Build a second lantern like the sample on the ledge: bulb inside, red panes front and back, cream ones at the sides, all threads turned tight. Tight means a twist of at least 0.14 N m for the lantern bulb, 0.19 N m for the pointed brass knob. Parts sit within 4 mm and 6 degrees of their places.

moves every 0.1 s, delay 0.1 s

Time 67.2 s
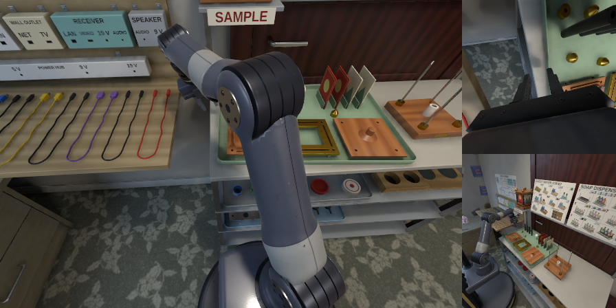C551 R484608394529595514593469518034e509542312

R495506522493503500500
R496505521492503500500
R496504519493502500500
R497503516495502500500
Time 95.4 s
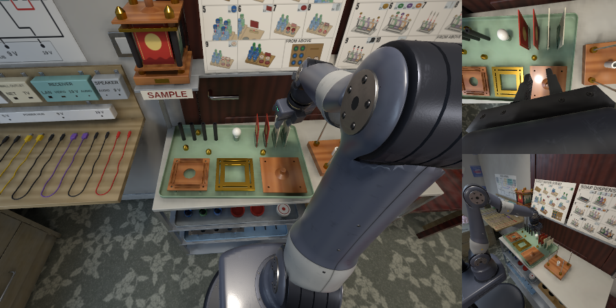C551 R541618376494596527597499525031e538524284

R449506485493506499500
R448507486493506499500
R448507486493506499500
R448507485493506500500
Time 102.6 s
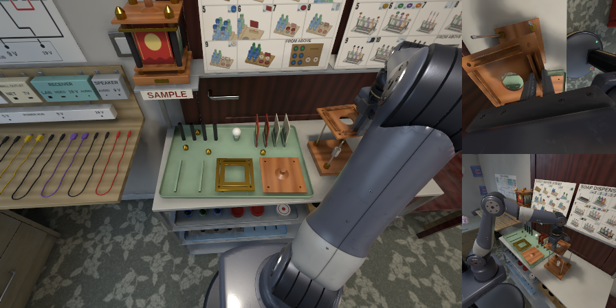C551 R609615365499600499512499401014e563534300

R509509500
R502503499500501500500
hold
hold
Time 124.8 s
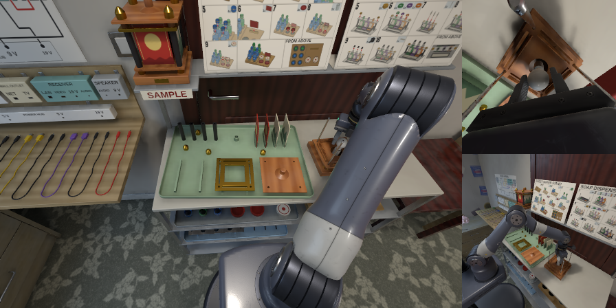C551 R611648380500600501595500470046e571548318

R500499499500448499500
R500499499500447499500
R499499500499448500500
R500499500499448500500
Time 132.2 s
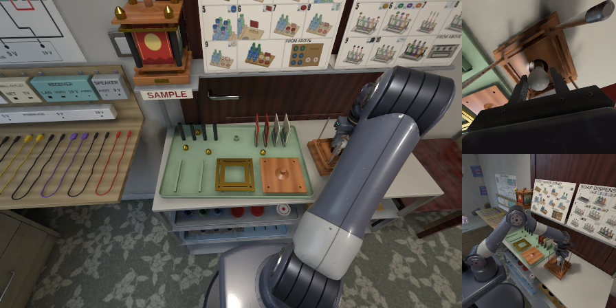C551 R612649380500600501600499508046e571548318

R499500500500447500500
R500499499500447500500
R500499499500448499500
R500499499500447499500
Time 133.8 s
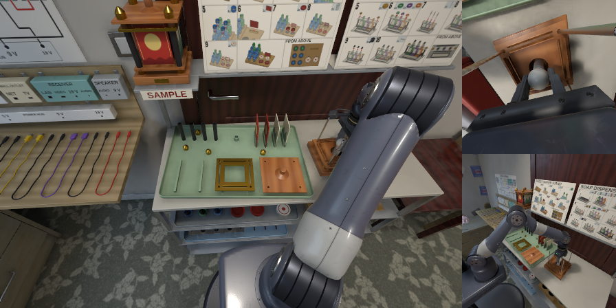C551 R612649380501600500493500600038e571548318

hold
R499499499500500500495
R499499499500512500500
R499499499500533501500
R499499499501547501500
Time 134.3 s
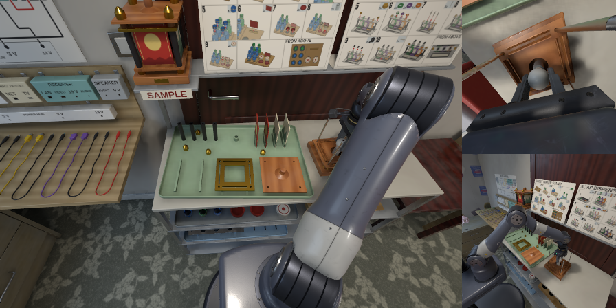C551 R611649380500600500515500599038e571548318

R499499500501552500500
R500499500500553500500
R500499500501553500500
R500499500501553500500
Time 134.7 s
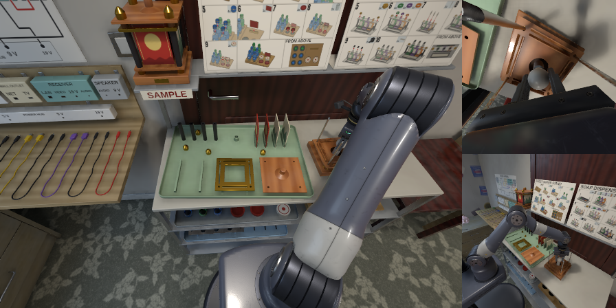C551 R611649380501600500581500559038e571548318

R500499501501552500500
R500499501501552500500
R500499501501553500500
R501499501501553500500
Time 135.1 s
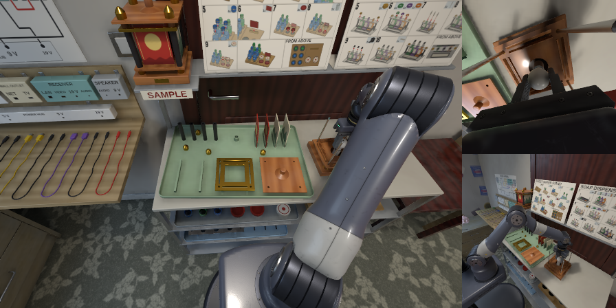C551 R611649380500600500599500485038e571548318

R501499501501553500500
R501499501501553500500
R501499501501553500500
R502499501501553500500
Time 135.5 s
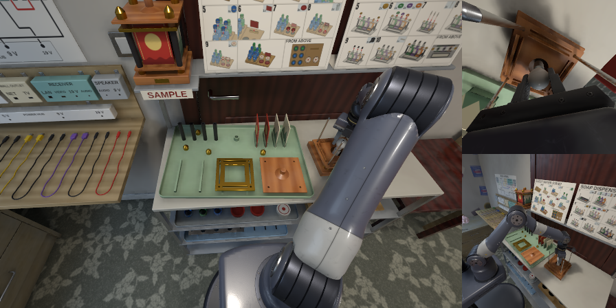C551 R611649380500600499559499419038e571548318

R502499500501553500500
R502499500501553500500
R502499500501553500500
R502499500501553499500
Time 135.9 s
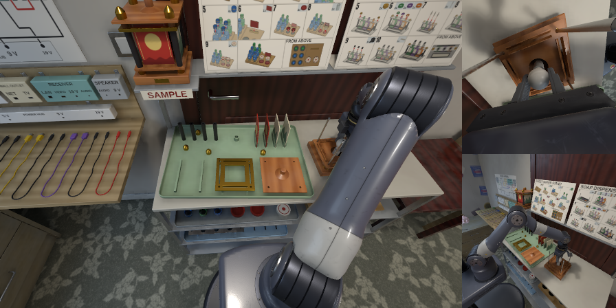C551 R611649380500600499483499401038e571549318

R502499499501552499500
R502499499501553499500
R502499499501553499500
R502499499501552499500
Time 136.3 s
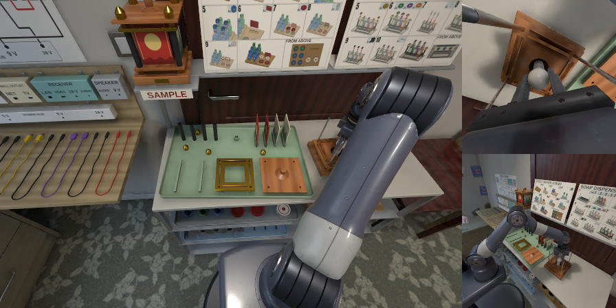C551 R611649380500600499418499443038e571549318

R502499499501553499500
R502499498501553499500
R501499498501553499500
R501499498500541499500
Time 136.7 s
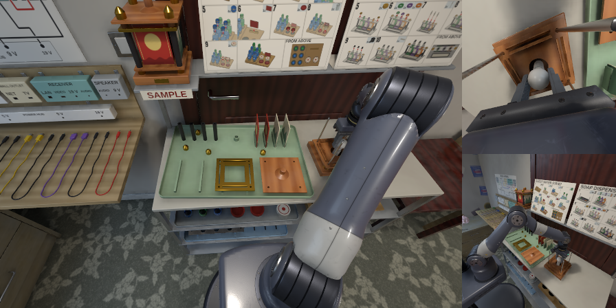C551 R611649380500600501402500518038e571549318

R501499498500520499500
hold
hold
R500499498499500500510
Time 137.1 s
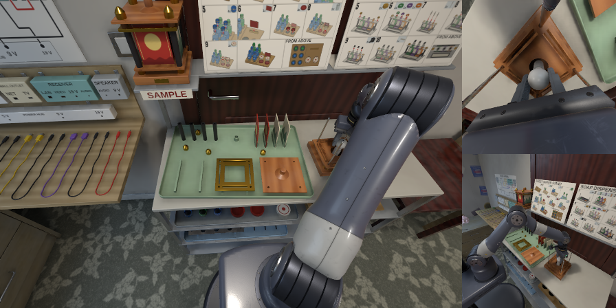C551 R611650380500600501406500535038e571548318

R500499498499500500508
hold
hold
R500499499500496499500
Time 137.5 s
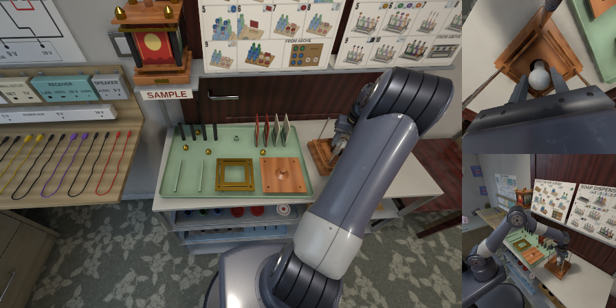C551 R611649380500600500406500535046e571549318

R500499499500477499500
R500499499500458500500
R500500500500449500500
R500500500500448500500
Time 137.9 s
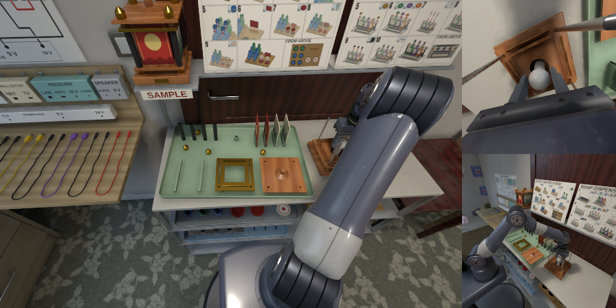C551 R612649380500600500401500484046e571549318

R500499499500447500500
R500499499500448500500
R500499499500448500500
R499500499500447500500
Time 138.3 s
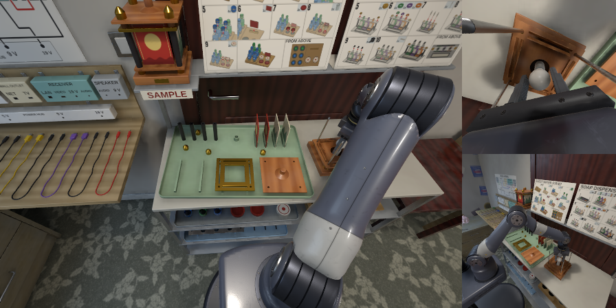C551 R612649380500600500442500419046e571549318

R499499499500447499500
R500499499500448499500
R500499499499447500500
R500500499499447500500
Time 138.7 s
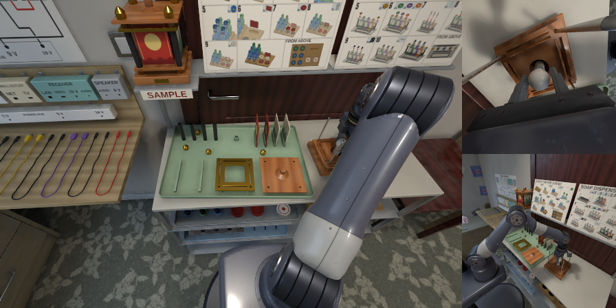C551 R612649380500600500517500401046e571548318

R500500500500447500500
R500499499500448500500
R500499499500448500500
R499499499500447499500
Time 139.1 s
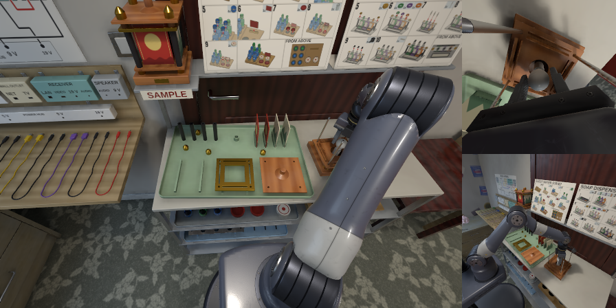C551 R612649380500600500582500443046e571549318

R499499499500448499500
R500499499500447500500
R500500499499448500500
R500500500500447499500
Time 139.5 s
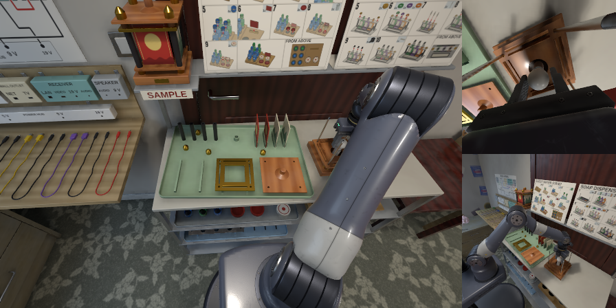C551 R612649380500600500598500518046e571549318

R499499500500447499500
R500499499500447500500
R500499499499447500500
R500500499500447500500
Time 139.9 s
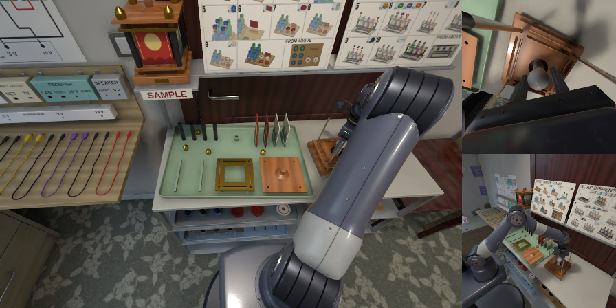C551 R612649380500600500556500583046e571549318

R499500499500448500500
R500499499500452499500
R500499500500469499500
hold
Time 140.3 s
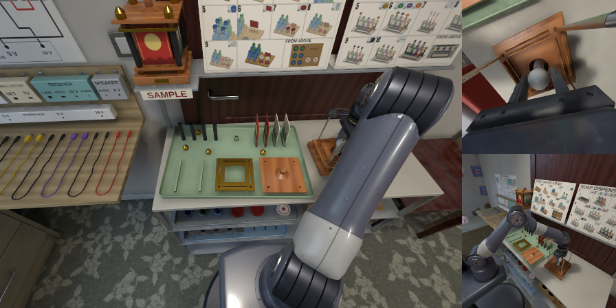C551 R612649380501600500494500600046e571549318

hold
hold
R500499499500500500495
hold
R500499499500500500495
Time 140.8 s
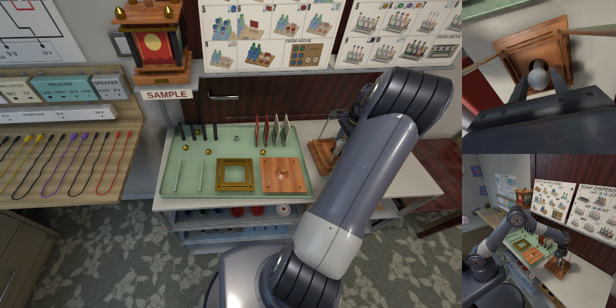C551 R612649380500600500492500600041e571549318

R499499499500500500495
R499499499500500500495
hold
R500499499500512500495
R500500499501533500500
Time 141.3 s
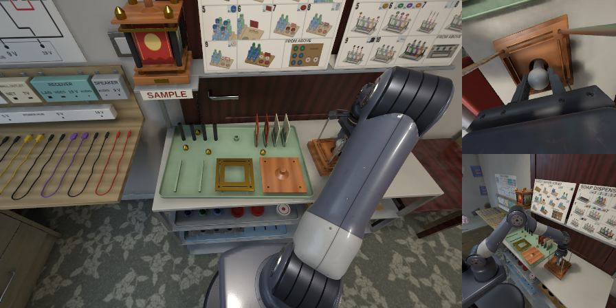C551 R611649380501600500494500600038e571549318

R500500499501547500500
R499500500501552501500
R499500500501553501500
R500500500501553500500
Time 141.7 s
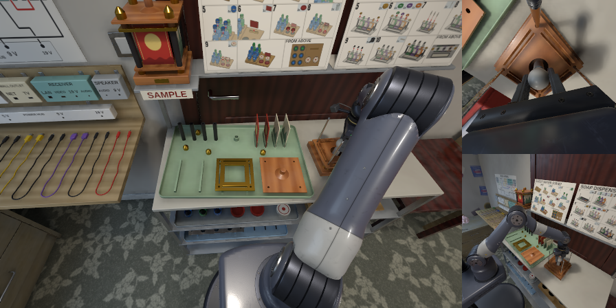C551 R611650380500600500560500580038e571549318

R500500500500552500500
R500500500501553500500
R500500501501552500500
R500500501501552500500
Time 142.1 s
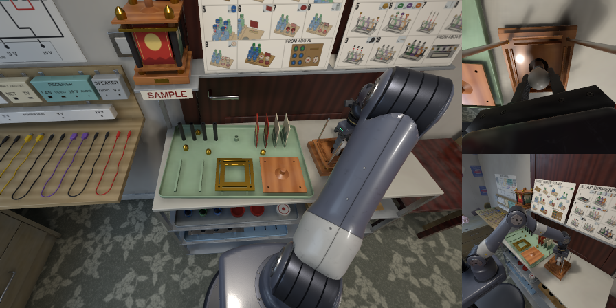C551 R611650380500600500599500515038e571549318

R501500501501553500500
R501500501501552500500
R501500501501553500500
R501500501501553500500
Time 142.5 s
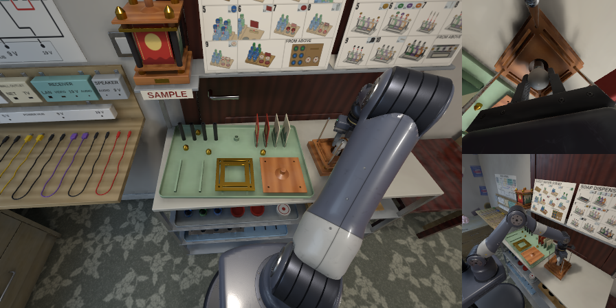C551 R611650380500600500580500440038e571548318

R502500501501552500500
R502500500501552500500
R502500500501552500500
R502500500501552500500
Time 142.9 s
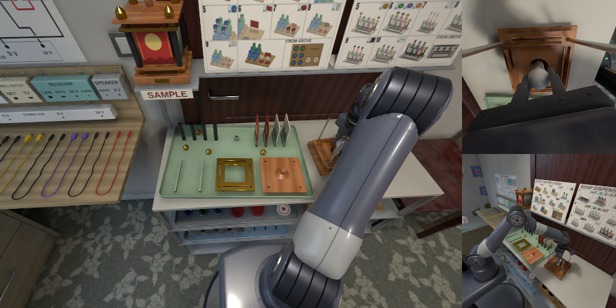C551 R611650380500600500515500401038e571549318

R502500500501553500500
R502500500501552500500
R502500499501553500500
R502499499501554499500
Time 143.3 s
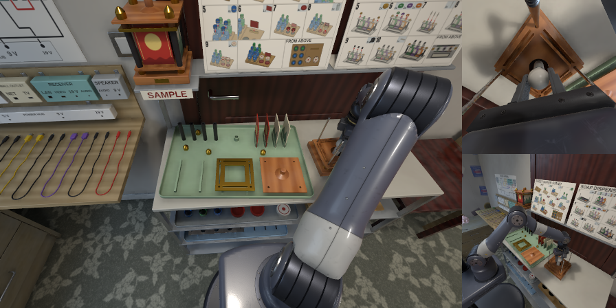C551 R611650380500600500441499419038e571549319

R501499499501554499500
R501499500501553500500
R501499500501542500500
R501499500500521500500
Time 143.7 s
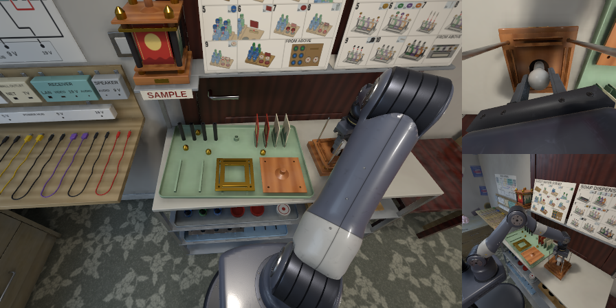C551 R611650380500600500402500483039e571549318

hold
hold
R501499500501501500512
hold
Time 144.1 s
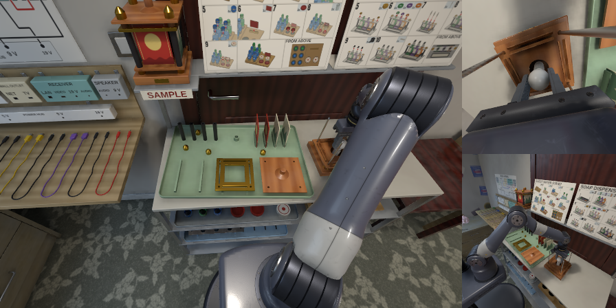C551 R611650380500600500400500493038e571549318

hold
hold
hold
hold
R499500499500479500500
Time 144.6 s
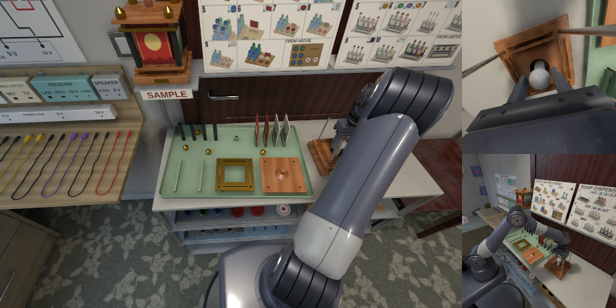C551 R612650380500600500400500494050e571549318

R499500499500458500500
R500499499500450500500
R500497499500453500500
R500487499500471500500
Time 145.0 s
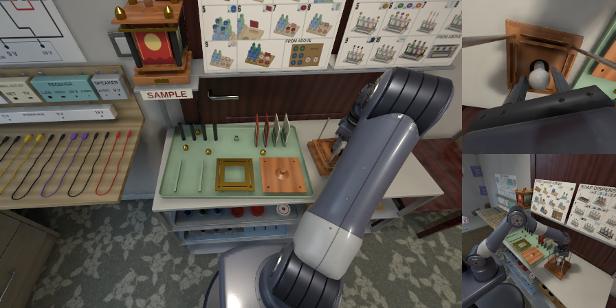C551 R611650380500600500425500434050e571549318

R499476499500489499500
R498468499
R494467500500498499500
R478479499498492498500
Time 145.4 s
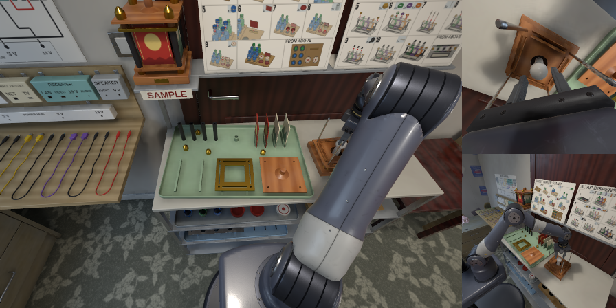C551 R610638380501600500433501426050e568544315

R461494499497486497500
R453502499496484496500
R453504498497483495500
R452504498497483494500
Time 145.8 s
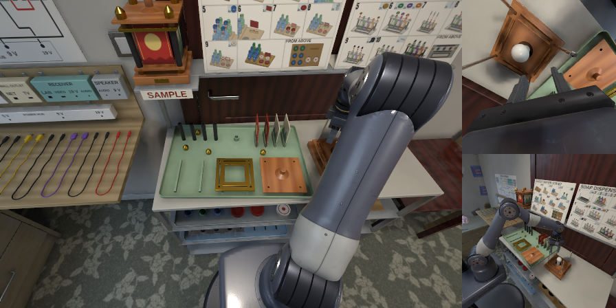C551 R592637380507600496452500412050e558539313

R452504499497483494500
R452504500498482495500
R453504500498483495500
R453504500499483495500
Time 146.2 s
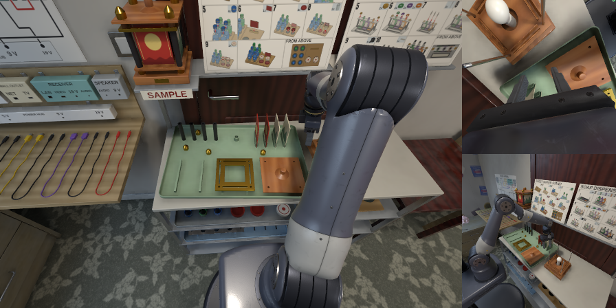C551 R571639380517598496476500403050e547537312

R453505500499483495500
R453505500499483494500
R453504500500483494500
R453504500501483495500
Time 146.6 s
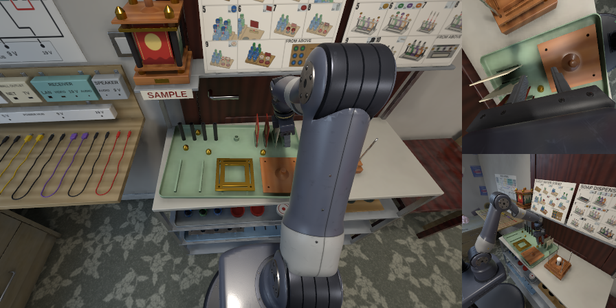C551 R551641381527596500502500400050e536535311

R453504500500483495500
R453504501501482495500
R453504502502482495500
R453504502502483495500
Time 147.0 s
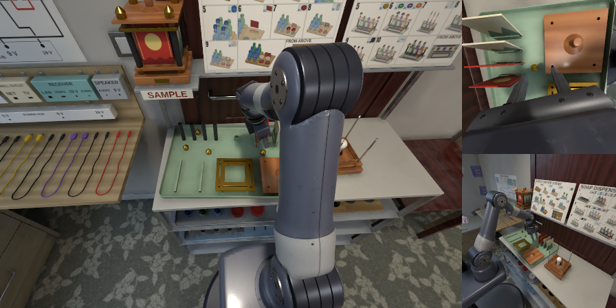C551 R530643382533594510528500404050e526536311

R452504503502483495500
R452504505502483495500
R452504508503483495500
R451504512503483495500
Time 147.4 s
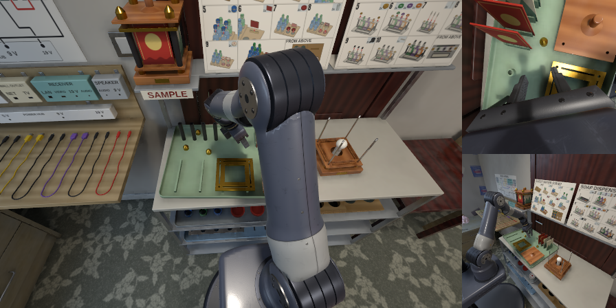C551 R509645385537590522552499415050e515539312

R451504514504483496500
R452504514504483496500
R451503514504482496500
R450503514504482497500
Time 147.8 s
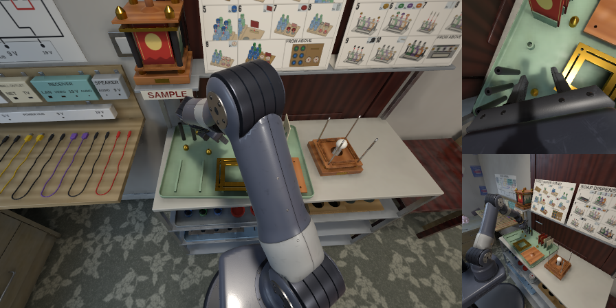C551 R488647391536586536572499431050e503545314

R450504514505483497500
R450504515506483497500
R450503515506482497500
R449503514505482498500
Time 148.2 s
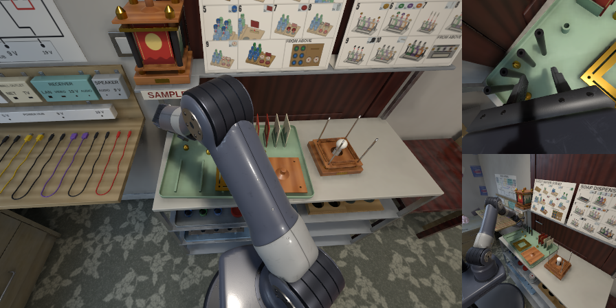C551 R466649398529581551588499452050e493552315

R451503513505483498500
R460502511505486499500
R470501508504489500500
R485500504
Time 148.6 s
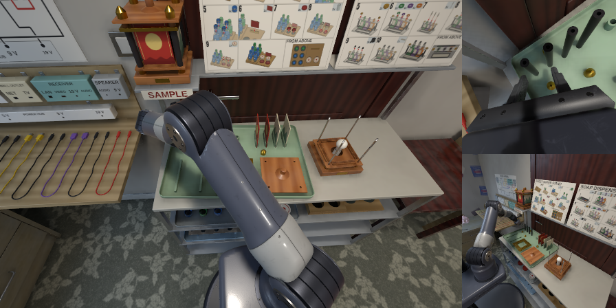C551 R447650403519577561596499472050e486559316

hold
hold
hold
hold
